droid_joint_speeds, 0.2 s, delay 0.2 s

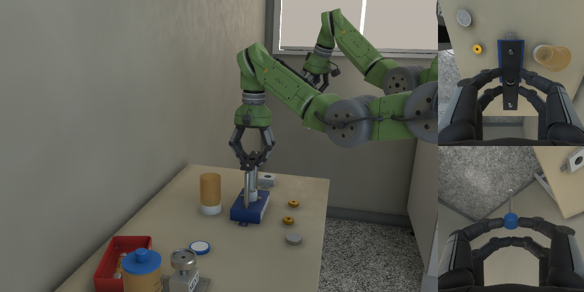R joints 25 -8 76 57 130 134 40, 537 -414 250, 31 -15 -94, 43 90 0, 17, tips 18 -16 131, 18 17 131, -18 5 130, -18 -6 130. L joints -22 12 48 54 61 -150 -85, 541 17 152, 0 1 -100, 98 21 0, 24, tips 19 19 146, 18 -21 146, -18 -21 146, -18 20 146. Torso joints 826. Base. Camera 119 941 519, 47 -83 -31, -87 -49 0

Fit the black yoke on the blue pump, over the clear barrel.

[0.00, 0.00, 0.00, 0.00, 0.00, 0.00, 0.00, 0.98, 0.000, 0.000, 0.000, 0.000, 0.000, 0.000, 0.000, 0.000, 0.000, 0.000, 0.000, 0.000, 0.00, 0.00, -0.06, 0.03, -0.05, 0.06, -0.05, 0.92, 0.000, 0.000, 0.000, 0.000, 0.000, 0.000, 0.000, 0.000, 0.000, 0.000, 0.000, 0.000, 0.000, 0.000, 0.000, 0.00]
